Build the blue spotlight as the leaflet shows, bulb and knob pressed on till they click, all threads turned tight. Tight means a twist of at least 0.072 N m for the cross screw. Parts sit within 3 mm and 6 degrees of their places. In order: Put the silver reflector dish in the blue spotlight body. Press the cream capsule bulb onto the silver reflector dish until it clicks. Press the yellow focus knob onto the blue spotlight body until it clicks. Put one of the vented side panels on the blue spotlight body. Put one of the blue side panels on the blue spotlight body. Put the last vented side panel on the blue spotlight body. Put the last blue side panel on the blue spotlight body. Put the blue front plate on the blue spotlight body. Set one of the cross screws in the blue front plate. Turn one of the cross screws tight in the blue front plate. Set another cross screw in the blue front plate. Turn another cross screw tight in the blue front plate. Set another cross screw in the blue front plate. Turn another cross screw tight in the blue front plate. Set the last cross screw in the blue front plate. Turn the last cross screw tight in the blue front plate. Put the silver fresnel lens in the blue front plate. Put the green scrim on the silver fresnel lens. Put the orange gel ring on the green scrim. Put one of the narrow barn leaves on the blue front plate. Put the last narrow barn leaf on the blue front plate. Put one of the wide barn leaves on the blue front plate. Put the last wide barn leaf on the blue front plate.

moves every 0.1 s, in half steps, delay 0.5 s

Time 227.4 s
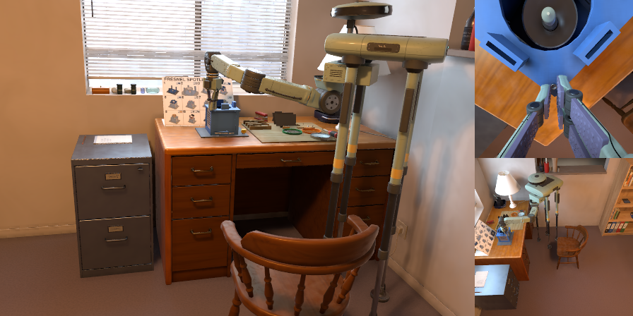C517 R472596788500600500578500438008e521551714

R499500503502534499500
R498500501502522499500
R498500501500516500500
hold
hold
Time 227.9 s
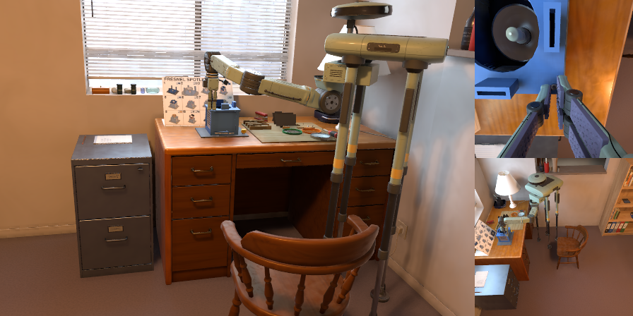C517 R472596789500600499528499404008e521553715

R500500500501500502511
hold
hold
hold
hold
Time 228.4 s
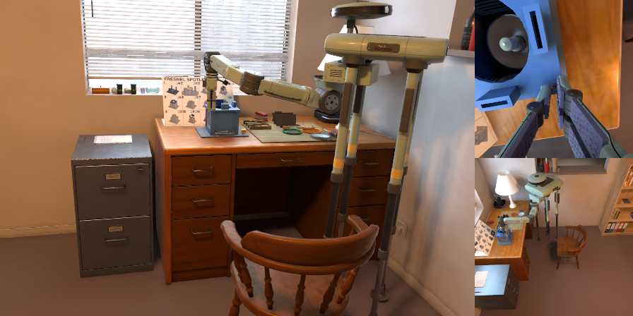C517 R472596789501600500508500400008e521554716

hold
R500488500
R501476502
R501472502
R500470500
R503456501e507462510
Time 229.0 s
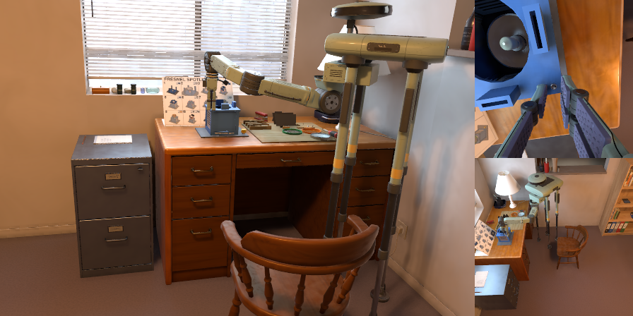C517 R472596789500600500508500400019e521554715

R511442504e513448509
R536436513e514450506
R564446524500498500500e512466501
R584476533500496500500e507484492
R597508536499494498500e504494489
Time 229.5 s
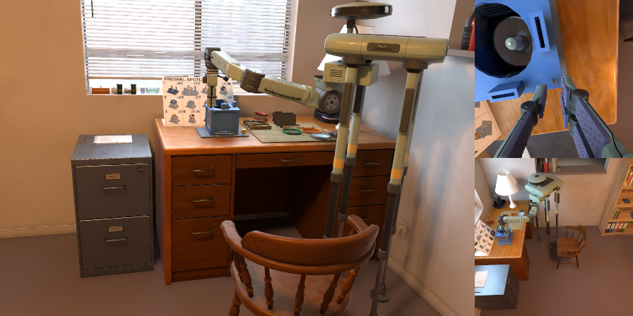C517 R472590789500600500508500400019e521551716

R600526537499494498500
R600532539501494497500
R602534538501494497500
R600532537502492499500
R600532539502492499500e493512522
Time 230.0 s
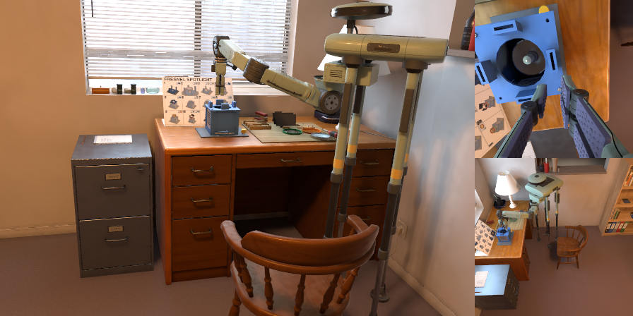C517 R485577794499600500509500400019e524540716

R600532539499492498500e490514530
R601534541499492498500
R600532539501492497500
R600532537502492499500
R600532539502492499500
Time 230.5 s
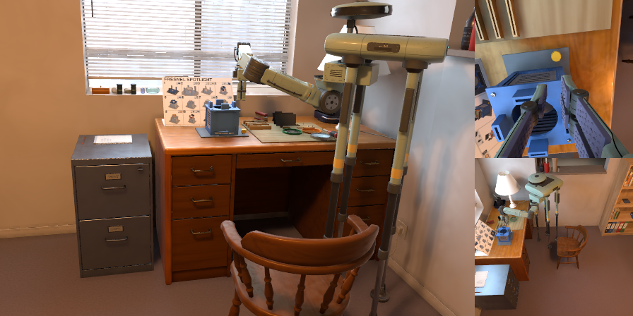C517 R512585805499600500516500401019e524540716

R600532539499492498500
R600532537499490498500e500506570
R600532537502492499500e503508572
R600532539502492499500e509504579
R600530539502492499500e514506585
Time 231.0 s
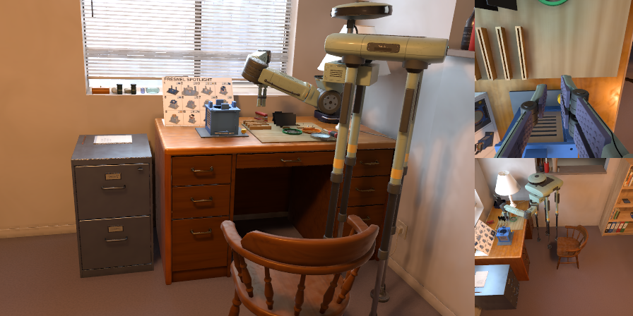C517 R540594815499600500523500403019e523541727

R600530539501492497500e513530592
R598530538501492497500e518536592
R598532538502492499500
R600532537500494500500
R598536538500494500500
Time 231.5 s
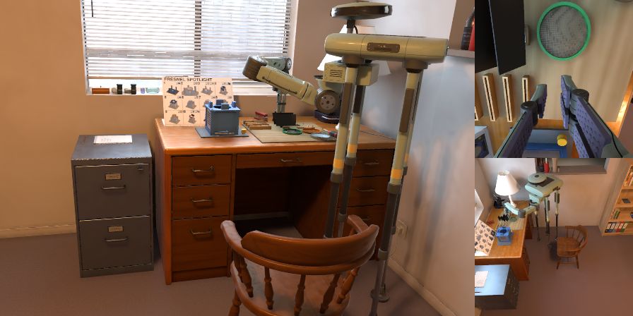C517 R567603826499600500531500405019e524541747

R571558534502496499500
R546574533502498499500
R532556553502496499500
R526524577502496499500
R521510572
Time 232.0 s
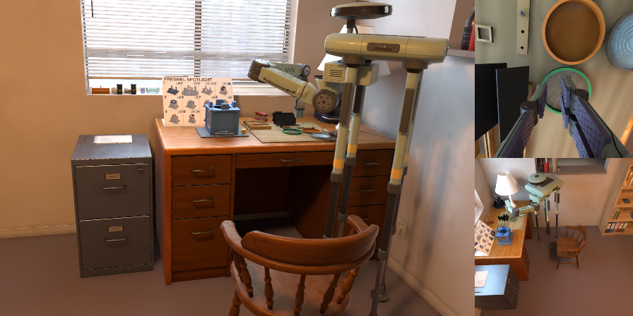C517 R595612837500600499538499408019e531545773

R514506549502498499500
R506502526
R500500509
hold
hold
